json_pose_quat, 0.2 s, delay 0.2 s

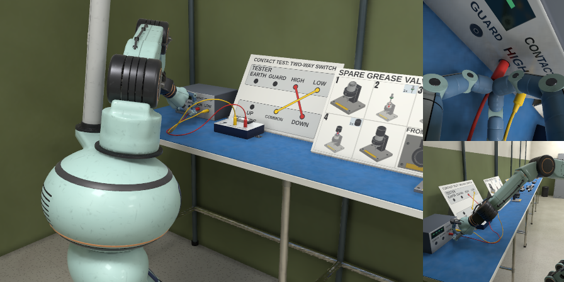R 405 680 41, 74 26 -62, 55 -77 33, 1, tips 0 -9 133, 6 3 131, -6 7 134. Base. Camera -330 -1082 513, 40 86 -30, 91 -42 0
{"arm": {"position": [0.405, 0.680, 0.041], "rotation": [0.022, 0.833, 0.341, 0.435], "gripper": 0.001, "thumb": [0.000, -0.009, 0.133], "index": [0.006, 0.003, 0.131], "middle": [-0.006, 0.007, 0.134]}, "base": [0.000, 0.000, 0.000]}

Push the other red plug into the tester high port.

{"arm": {"position": [0.403, 0.679, 0.042], "gripper": 0.028, "thumb": [0.000, -0.023, 0.133], "index": [0.020, 0.011, 0.133], "middle": [-0.020, 0.012, 0.133]}}
